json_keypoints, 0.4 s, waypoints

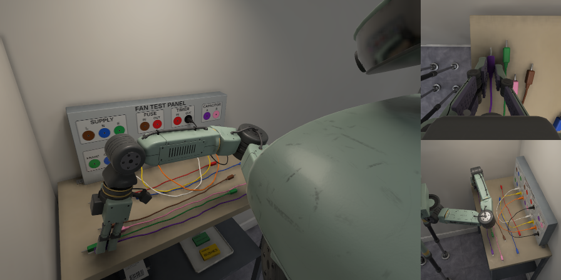R 548 274 44, 0 29 -96, 100 1 0, 12. Base. Camera 122 272 529, 74 -49 -46, -52 -85 7
{"arm": {"points": [548.7, 239.4, 158.8, 532.2, 273.8, 43.9, 564.4, 274.3, 43.9]}, "base": [0.0, 0.0, 0.000]}

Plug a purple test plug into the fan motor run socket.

{"arm": {"points": [595.4, 187.6, 199.1, 596.2, 224.3, 84.4, 615.6, 217.9, 84.3]}, "base": [0.0, -0.1, 0.000]}
